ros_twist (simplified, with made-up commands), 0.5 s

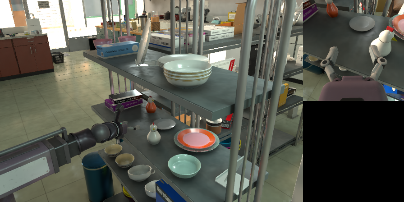R 429 599 86, 38 89 -27, 92 -39 0, 61. Camera 732 -303 599, -21 90 -39, 98 21 -4

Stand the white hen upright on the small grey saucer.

twist: {linear: {x: 0.149, y: -0.053, z: -0.016}, angular: {x: -0.08, y: 0.03, z: 0.32}}
gripper: {position: 0.061}
